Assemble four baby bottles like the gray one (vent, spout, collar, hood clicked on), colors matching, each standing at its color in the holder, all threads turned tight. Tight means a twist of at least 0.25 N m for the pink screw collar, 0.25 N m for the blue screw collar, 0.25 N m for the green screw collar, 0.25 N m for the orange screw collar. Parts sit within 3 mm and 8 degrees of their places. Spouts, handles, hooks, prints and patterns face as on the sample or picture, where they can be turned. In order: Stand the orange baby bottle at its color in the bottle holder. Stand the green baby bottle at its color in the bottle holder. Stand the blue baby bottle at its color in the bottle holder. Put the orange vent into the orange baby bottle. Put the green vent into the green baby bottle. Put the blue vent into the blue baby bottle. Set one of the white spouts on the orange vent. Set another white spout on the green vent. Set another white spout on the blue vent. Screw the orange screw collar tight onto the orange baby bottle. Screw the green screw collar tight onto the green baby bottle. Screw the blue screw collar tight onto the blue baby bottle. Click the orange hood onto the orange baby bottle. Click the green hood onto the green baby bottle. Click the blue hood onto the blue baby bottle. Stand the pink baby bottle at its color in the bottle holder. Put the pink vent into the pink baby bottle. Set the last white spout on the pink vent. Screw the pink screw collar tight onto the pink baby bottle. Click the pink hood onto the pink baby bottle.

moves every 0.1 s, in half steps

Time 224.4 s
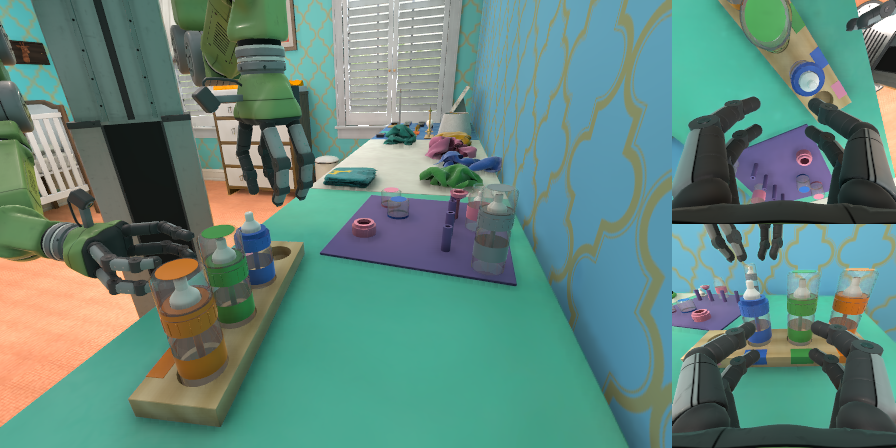C524 R434557354598514485485500401061t519461647i518538646m482538647r482461647e334504414 L476535364499600499435501576053t519534647i518466647m482465647r482535646e438487429

L568526587502488499500
L568528587502490499500
L567528588502490499500
L567528588502490499500
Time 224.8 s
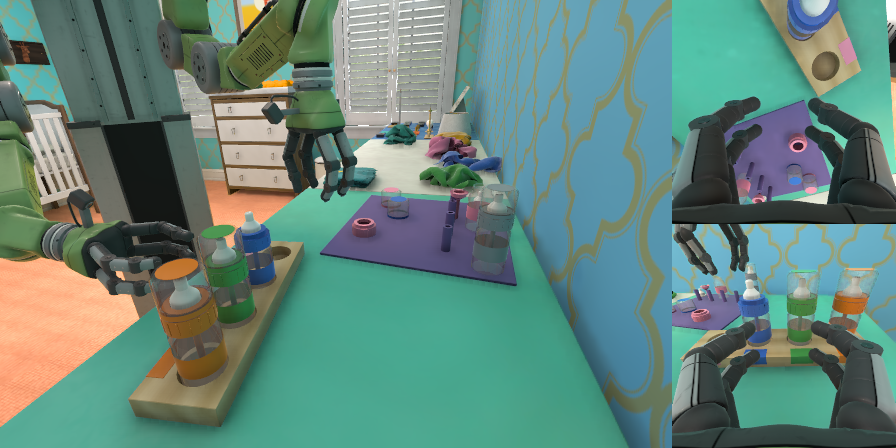C524 R434557354598514485485500401061t519461647i518538646m482538647r482461647e334504414 L489540380499600499431500572053t519534647i518466647m482465647r482535646e438491437

L568528587502488499500
L568528587502488499500
L567526588501488497500
L567526588501490497500
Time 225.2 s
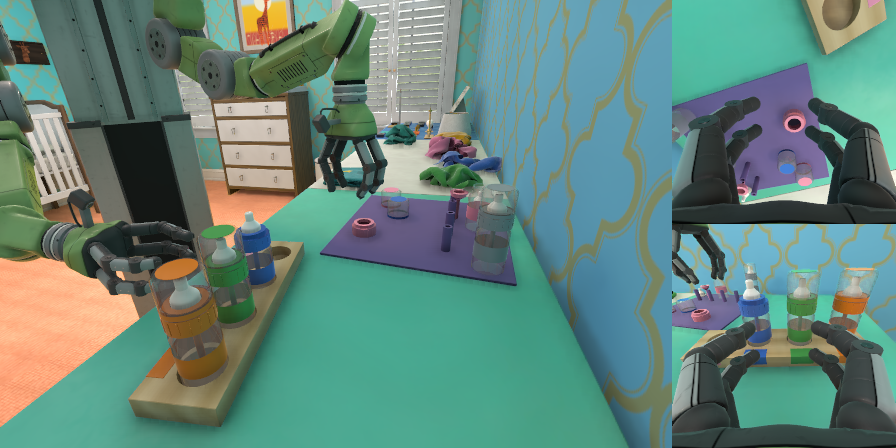C524 R434557354598514485485500401061t519461647i518538646m482538647r482461647e334504414 L505547401499600499424500565053t519534647i518466647m482465647r482535646e440494441

L567528588502490499500
L567528588502490499500
L565528589501488497500
L565528589501488497500
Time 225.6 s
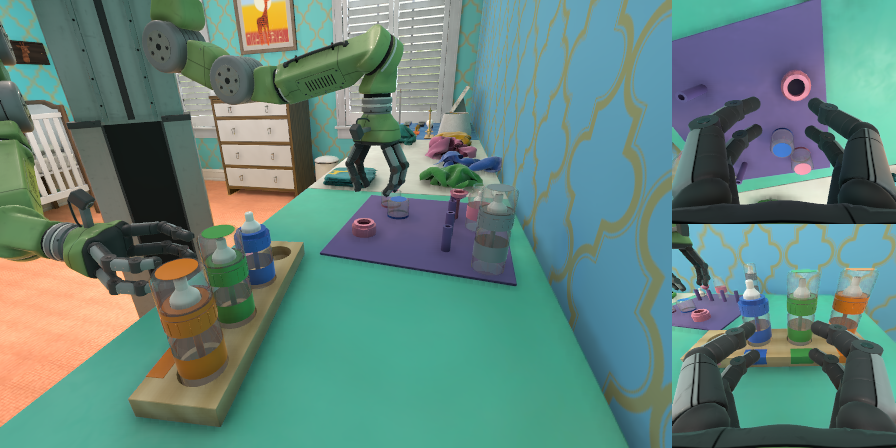C524 R434557354598514485485500401061t519461647i518538646m482538647r482461647e334504414 L517552417499600499420500560053t519534647i518466647m482465647r482535646e446497443

L565526586502490499500
L564526585502490499500
L559528576501490497500
L542528558501492497500
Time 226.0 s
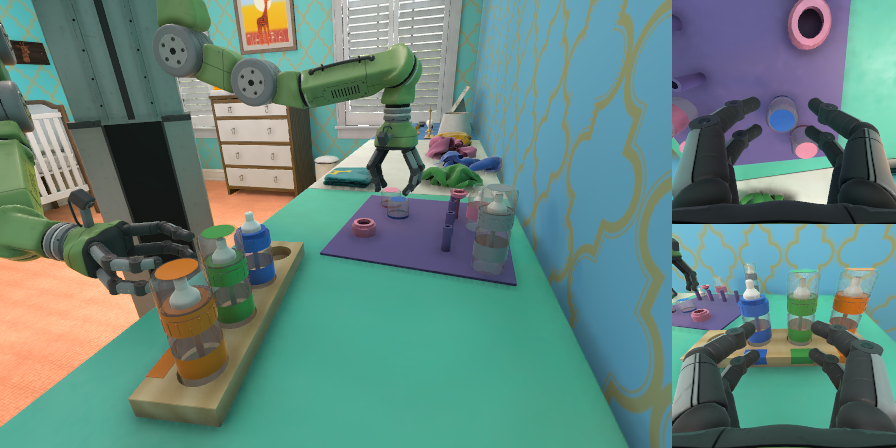C524 R434557354598514485485500401061t519461647i518538646m482538647r482461647e334504414 L532559436499600499415500553053t519534647i518466647m482465647r482535646e455498446

L526526536
L511516517
hold
hold
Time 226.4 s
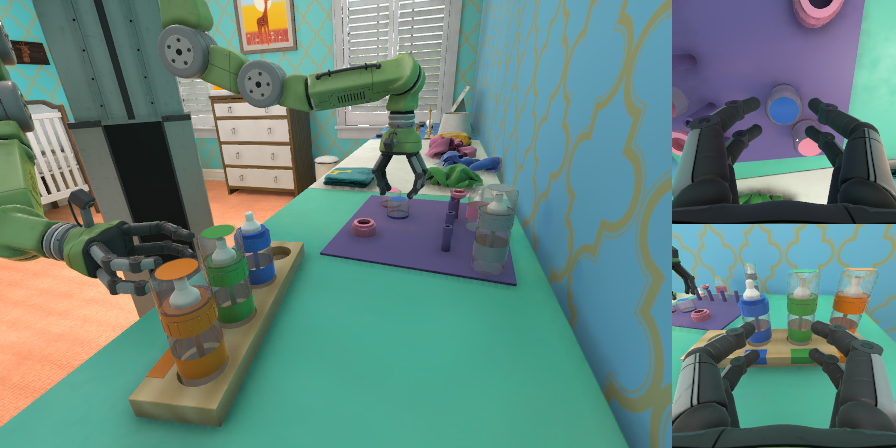C524 R434557354598514485485500401061t519461647i518538646m482538647r482461647e334504414 L534562439500600499415500552053t519534647i518466647m482465647r482535646e458499447

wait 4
L497498499
hold
hold
hold
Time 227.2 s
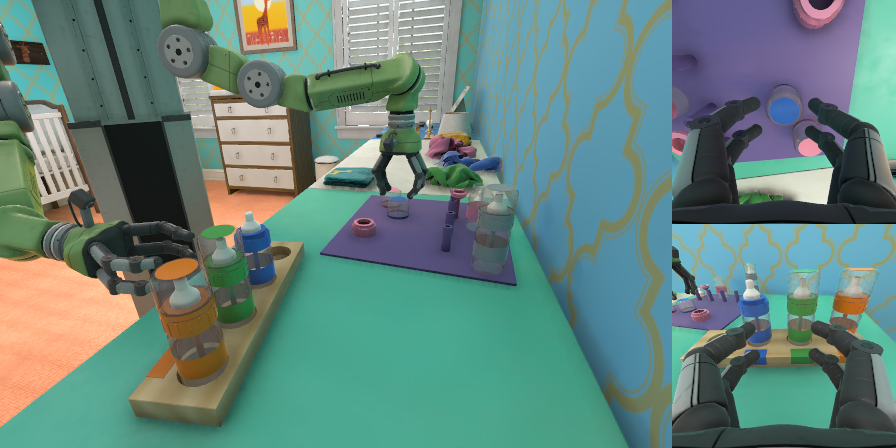C524 R434557354598514485485500401061t519461647i518538646m482538647r482461647e334504414 L534562439500600499415500552053t519534647i518466647m482465647r482535646e458499447

L496512500502498499500
L496526500
L497532502
L498530501t500497500i500503500m500503500r500497500
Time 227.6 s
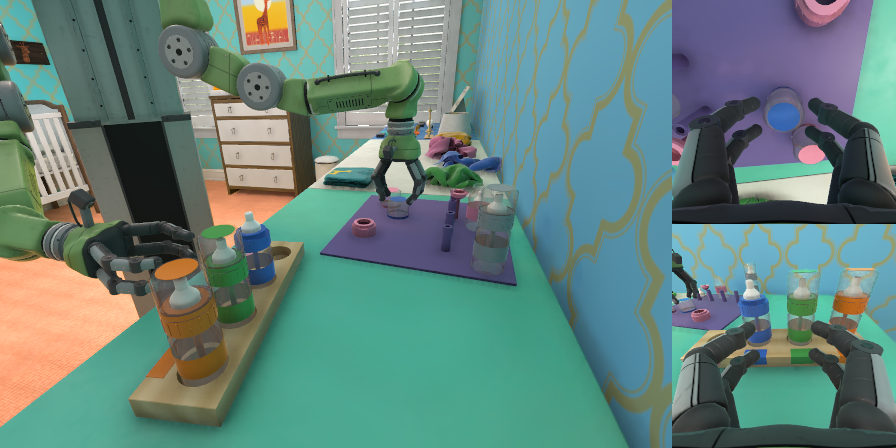C524 R434557354598514485485500401061t519461647i518538646m482538647r482461647e334504414 L534567439500600500414500551053t519534647i518466647m482465647r482535646e457501447

L498526501t500494500i500505500m500505500r500495500
L497520499m500506500
L498510501t500494500i500505500m500506500r500495500
Lt500494500i500505500m500506500r500495500
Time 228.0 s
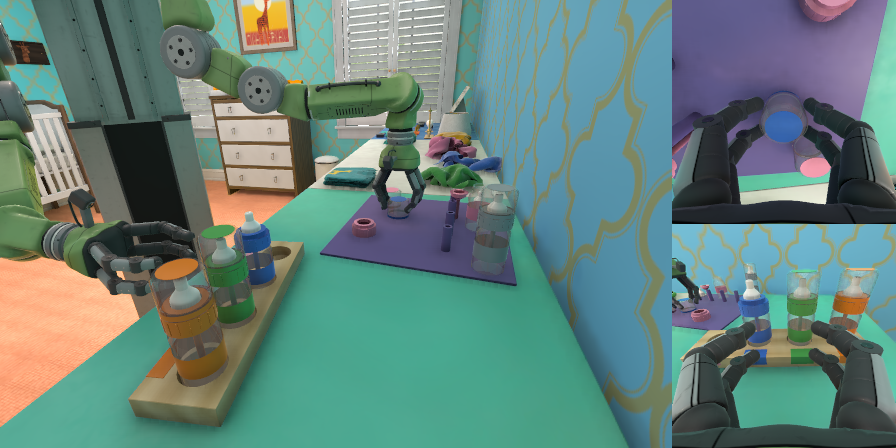C524 R434557354598514485485500401061t519461647i518538646m482538647r482461647e334504414 L534572439500600500414500551042t519528647i518470647m482471647r482530647e458502447

Lt500494500i500505500m500506500r500495500
Lt500500499i500505500m500501499r500495500
Lt499492498i500510498m500511497r500491498
Lt499479492i500528489m500530488r500473490
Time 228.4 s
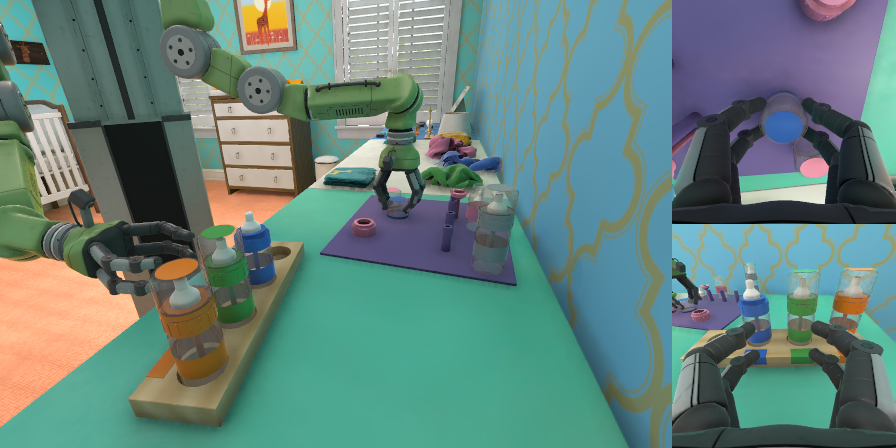C524 R434557354598514485485500401061t519461647i518538646m482538647r482461647e334504414 L534572439500600500414500551038t519527647i518473647m482472647r482527647e458502447

Lt500467485i500542478m500544477r500458478
Lt500465483i500545475m500547474r500455475
hold
Lt499468484r500456477
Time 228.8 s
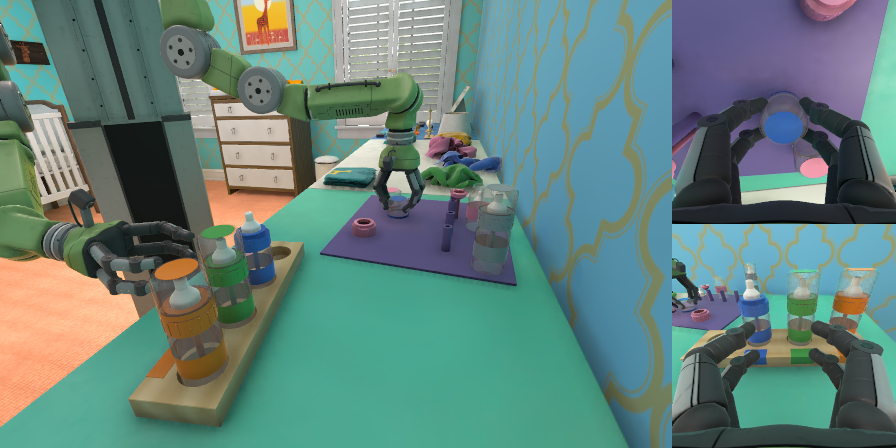C524 R434557354598514485485500401061t519461647i518538646m482538647r482461647e334504414 L534572439500600500414500551033t520523646i518475646m482475646r482525645e458502447

L497494499m500545475
L492476495
L485454488500502500500
L467444467500506500500
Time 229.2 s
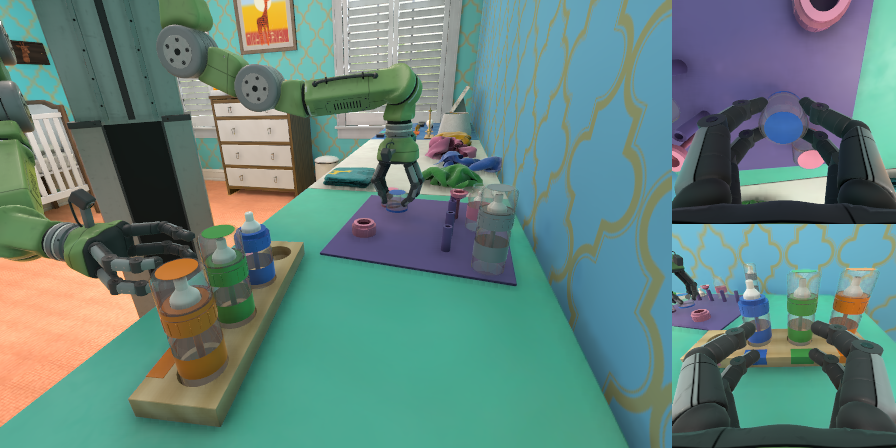C524 R434557354598514485485500401061t519461647i518538646m482538647r482461647e334504414 L532565437501600500415500552033t520523646i518475646m482474646r482525646e456501447

L447446444498510501500
L436454427498512501500
L433458419501512502500
L433462415501512502500
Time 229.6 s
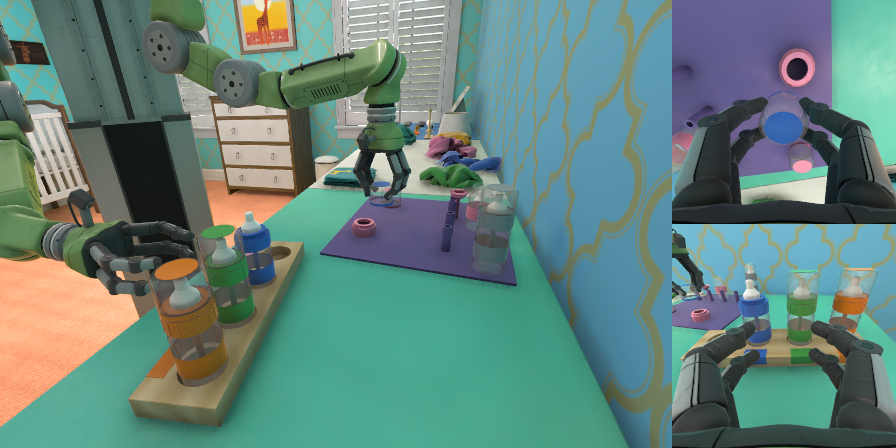C524 R434557354598514485485500401061t519461647i518538646m482538647r482461647e334504414 L520556421501600501419500559033t520523646i518475646m482474646r482525646e447498445

L436464413498512501500
L438464412498512501500
L439464413499512503500
L436462415499512503500e486486485
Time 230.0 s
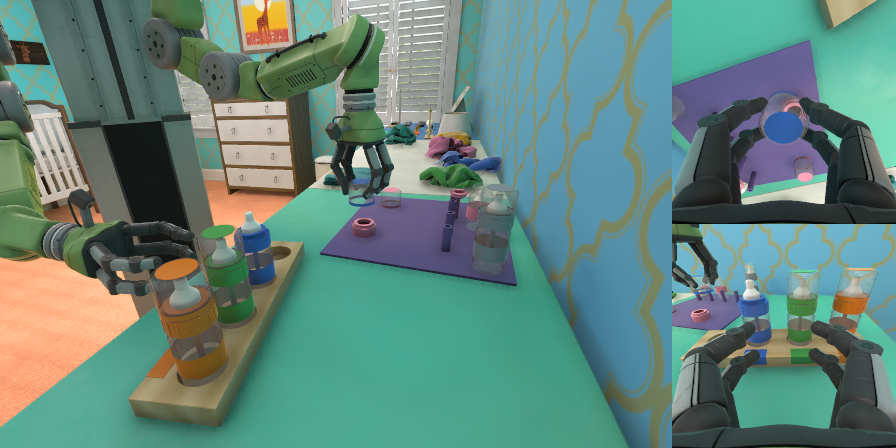C524 R434557354598514485485500401061t519461647i518538646m482538647r482461647e334504414 L509550405501600501424500565033t520523646i518475646m482474646r482525646e441495442

L432464418498512501500e487496487
L426462422498512501500e485496488
L421462425499512503500e485496488
L417462430499514503500e487496487
